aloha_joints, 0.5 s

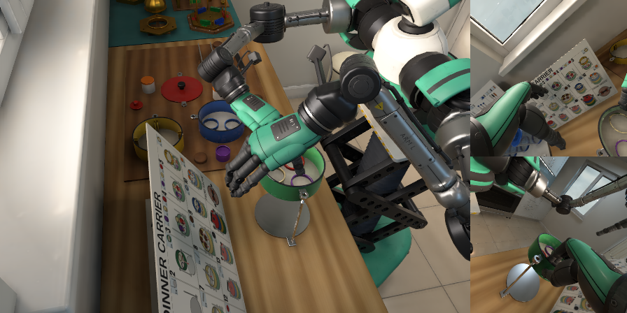R joints 95 7 -75 69 132 -78 -66, 433 156 186, -21 26 -94, -55 77 34, 0, tips 15 39 124, 20 53 126, 5 51 123, -12 52 121, -27 63 109. L joints 95 69 -45 106 78 -98 30, 505 334 315, 0 0 -100, -100 0 0, 96, tips 15 12 123, 21 -106 124, 4 -106 125, -13 -107 122, -28 -104 102. Torso joints 199. Base. Camera 646 716 802, -15 -66 -74, -98 19 2
[1.654, 1.209, -0.788, 1.846, 1.356, -1.704, 0.524, 1.00, 0.015, 0.012, 0.123, 0.021, -0.106, 0.124, 0.004, -0.106, 0.125, -0.013, -0.107, 0.122, -0.028, -0.104, 0.102, 1.663, 0.129, -1.311, 1.198, 2.301, -1.354, -1.156, 0.00, 0.015, 0.039, 0.124, 0.020, 0.053, 0.126, 0.005, 0.051, 0.123, -0.012, 0.052, 0.121, -0.027, 0.063, 0.109, 0.199, 0.000, 0.000, 0.000]

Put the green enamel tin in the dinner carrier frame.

[1.653, 1.209, -0.789, 1.847, 1.356, -1.704, 0.525, 1.00, 0.015, 0.012, 0.123, 0.021, -0.106, 0.124, 0.004, -0.106, 0.125, -0.013, -0.107, 0.122, -0.028, -0.104, 0.102, 1.652, 0.142, -1.341, 1.209, 2.320, -1.329, -1.186, 0.00, 0.015, 0.058, 0.116, 0.020, 0.041, 0.121, 0.005, 0.048, 0.122, -0.012, 0.049, 0.120, -0.028, 0.062, 0.109, 0.200, 0.000, 0.000, 0.000]
